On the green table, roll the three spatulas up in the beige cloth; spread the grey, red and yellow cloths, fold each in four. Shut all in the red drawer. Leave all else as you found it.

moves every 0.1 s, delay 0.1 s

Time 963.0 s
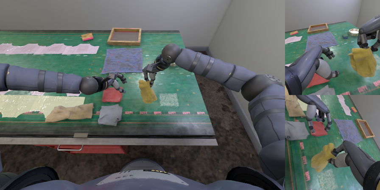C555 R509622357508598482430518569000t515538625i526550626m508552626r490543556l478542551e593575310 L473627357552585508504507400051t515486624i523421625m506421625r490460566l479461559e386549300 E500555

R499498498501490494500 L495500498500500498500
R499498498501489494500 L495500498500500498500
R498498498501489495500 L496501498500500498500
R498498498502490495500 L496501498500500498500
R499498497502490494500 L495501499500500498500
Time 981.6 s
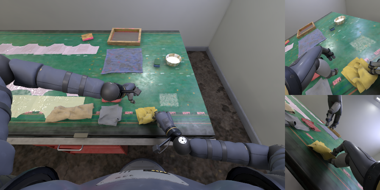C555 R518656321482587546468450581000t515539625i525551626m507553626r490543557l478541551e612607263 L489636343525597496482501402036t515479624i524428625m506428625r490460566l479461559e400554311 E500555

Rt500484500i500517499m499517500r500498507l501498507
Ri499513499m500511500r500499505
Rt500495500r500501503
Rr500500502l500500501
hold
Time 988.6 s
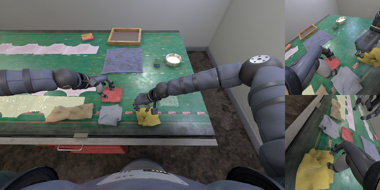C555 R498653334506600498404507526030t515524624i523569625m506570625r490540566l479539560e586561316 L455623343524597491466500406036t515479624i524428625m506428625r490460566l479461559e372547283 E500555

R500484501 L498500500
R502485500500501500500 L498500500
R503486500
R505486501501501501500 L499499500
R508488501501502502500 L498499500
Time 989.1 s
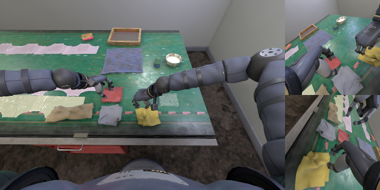C555 R499645334506600498404506527030t515524624i523569625m506570625r490540566l479539560e587556316 L455623343524597491466500406036t515479624i524428625m506428625r490460566l479461559e372547283 E500555

R511488500500503502500
R513488500500503502500
R514488500501503502500 L499500500
R515489500501503502500
R514491500500503502500
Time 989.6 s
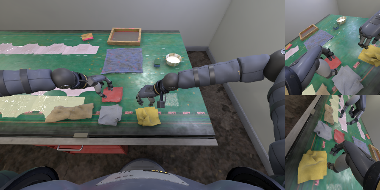C555 R504638335502600500405502532030t515524624i523569625m506570625r490540566l479539560e596553312 L454623343524597491466500406036t515479624i524428625m506428625r490460566l479461559e371547282 E500555

R510494500500502502500
R505497500
hold
hold
R497505499500497500500t500498500i500503500m500502500
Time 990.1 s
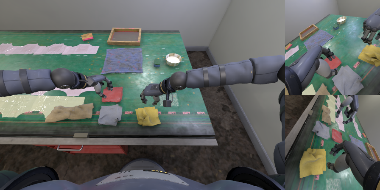C555 R509635335500600500406500535030t515524624i523569625m506570625r490540566l479539560e601552308 L454623343524597491466500406036t515479624i524428625m506428625r490460566l479461559e371547282 E500555

R495510497500495500500
R493514496501493501500t500498500e490503506
R492517495501492501500e488503507
R492518495500492500500e489508506
R493519496500494500500e490511505
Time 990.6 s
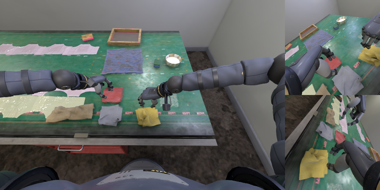C555 R506642333499600501403498525035t515522624i523572625m506572625r490540566l479539560e597555311 L454624343524597491466500406036t515479624i524428625m506428625r490460566l479461559e371547283 E500555

R494519497500496501500
R497519498
R498519498500499500500
R499519499
R499517499
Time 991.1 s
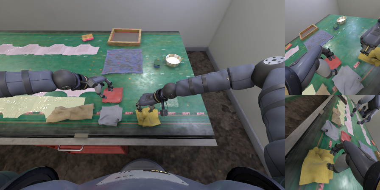C555 R503653332498600500402498518035t515522624i523572625m506572625r490540566l479539560e592562313 L454624343524597491466500406036t515479624i524428625m506428625r490460566l479461559e372547283 E500555

R500512500
R500506500
hold
hold
hold
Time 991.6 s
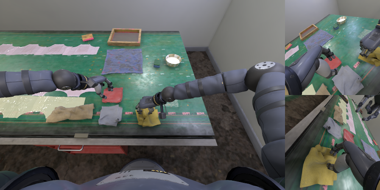C555 R503659332498600500402498518035t515522624i523572625m506572625r490540566l479539560e591566313 L454624343524597491466500406036t515479624i524428625m506428625r490460566l479461559e371547283 E500555

Rt500505500i500496500m500496500
R500500499
Rt500505500i500496500m500496500
Rt500504500i500496500m500496500
R500500500t500504500i500496500m500496500
Rt500504500i500496500m500496500
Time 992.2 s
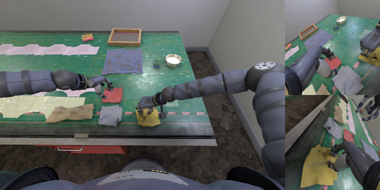C555 R503659331498600500402498518023t515528624i523566625m506566625r490540566l479539560e591566313 L454624343524597491466500406036t515479624i524428625m506428625r490460566l479461559e371547283 E500555

Rt500504500i500496500m500496500
Rt500504500i500496500m500496500
Rt500504500i500496500m500496500
Rt500504500i500496500m500496500
Rt500504500i500496500m500495500
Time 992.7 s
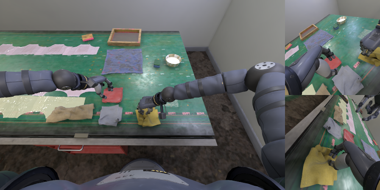C555 R503659331498600500402498518010t515534624i523560625m506560625r490540566l479539560e591566313 L454624343524597491466500406036t515479624i524428625m506428625r490460566l479461559e371547283 E500555

Rt500504500i500495500m500495500
Rt500504500i500495500m500495500
Rt500504500i500495500m500495500
R500500500t500505500i500495500m500495500
Rt500506500i500494500m500494500
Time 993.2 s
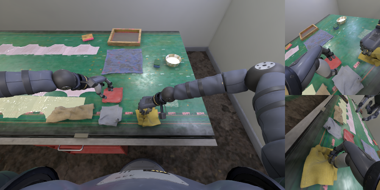C555 R503659331498600500402498518000t515539625i524554626m507553626r490540566l479539560e591566313 L454624343524597491466500406036t515479624i524428625m506428625r490460566l479461559e371547283 E500555

Rt500508499i500493498m500493499
Rt500508497i499495498m499495497
Rt501517494i498493497m498492495r500500498l500501498
Rt502524492i497491497m498489494r500500497l501500497
Rt502525491m499488494r500500497l501501497
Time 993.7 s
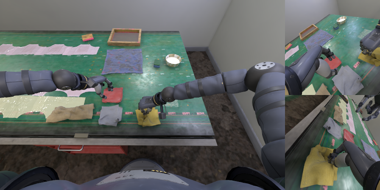C555 R503659331498600500402498518000t514537626i524548625m506551626r490540565l478539559e591566313 L454624343524597491466500406036t515479624i524428625m506428625r490460566l479461559e372547283 E500555

R499501500r500500497l501501497
R499501499i496491496r500500497
Rr500500497l500500498
R500500500r500500497l500500498
Rm497488494l500500498
Rr500501497l500501498
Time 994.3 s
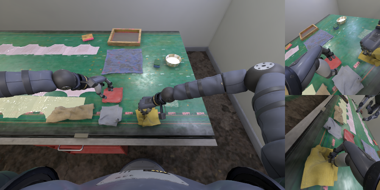C555 R502659331498600500402498518000t515539626i524550626m508552627r490540560l479540554e591566313 L454624343524597491466500406036t515479624i524428625m506428625r490460566l479461559e371547283 E500555

Rl500501498
hold
Rr499501499l500501499
hold
Rr500501499
Rr500502499
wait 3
R500498500
R499496500
R499494500
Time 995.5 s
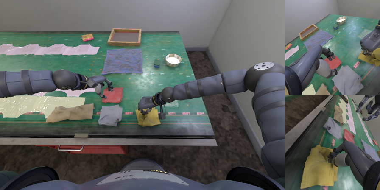C555 R502659331498600500402498518000t515539626i524550626m508552627r490543556l478542551e591566313 L454624343524597491466500406036t515479624i524428625m506428625r490460566l479461559e371547283 E500555

R499493500
R498493500
R497493500
R496494500
R496495501
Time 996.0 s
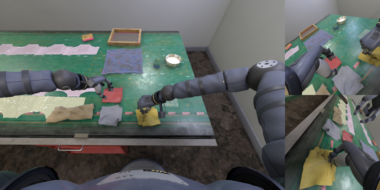C555 R501655331498600500402498518000t515539626i524550626m508552627r490543556l478542551e591564313 L454624343524597491466500406036t515479624i524428625m506428625r490460566l479461559e371547283 E500555

R496496502
R496497502
hold
hold
hold
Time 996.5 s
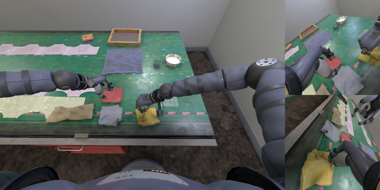C555 R499653332498600500402498518000t515539626i524550626m508552627r490543556l478542551e590563314 L454624343524597491466500406036t515479624i524428625m506428625r490460566l479461559e372547283 E500555

R500501499
R499502499
R497504498
R497505498
R497505498
R497505499e495502502
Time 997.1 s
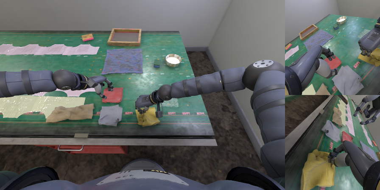C555 R499655331498600500402498518000t515539626i524550626m508552627r490543556l478542551e589565314 L454624343524597491466500406036t515479624i524428625m506428625r490460566l479461559e372547283 E500555

R498504499
R499503499
hold
hold
hold
R499499500t502520493i498492497m498491495r500500501
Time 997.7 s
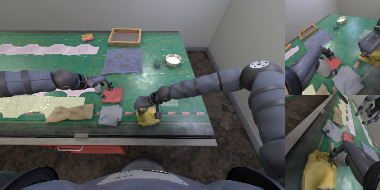C555 R498657331498600500402498518000t515539626i524550626m508552627r490543556l478542551e588566315 L454624343524597491466500406036t515479624i524428625m506428625r490460566l479461559e371547282 E500555

R498499500t501507497i500503500m499501498r500499502l500500502
R498499500t501491499i500514501m499514500r500499505l501497505
R498499500t501485499i499514499m499516499r500498505l501496506
Rt500483499i499516500m499515499l501498506
R499499500t500491499i500509499m500507499r500500502
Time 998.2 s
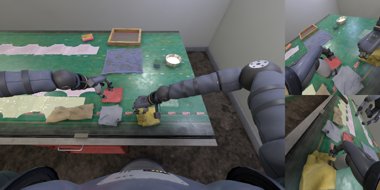C555 R497656331498600500402498518024t515527624i524565625m506567625r490541562l479538557e587566315 L454624343524597491466500406036t515479624i524428625m506428625r490460566l479461559e371547282 E500555

R498499500t500497500r500500502
R498499500i500501500r500500502
R498499500r500500502
Rr500500502
R499499500
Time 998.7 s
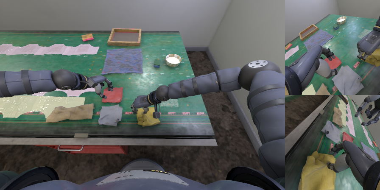C555 R496656331498600500402498518031t515524624i524570625m506570625r490541564l479539559e587566315 L454624343524597491466500406036t515479624i524428625m506428625r490460566l479461559e371547282 E500555

Rr500499501
hold
hold
R500492500
R501484500500501500500
R502477501501503500500
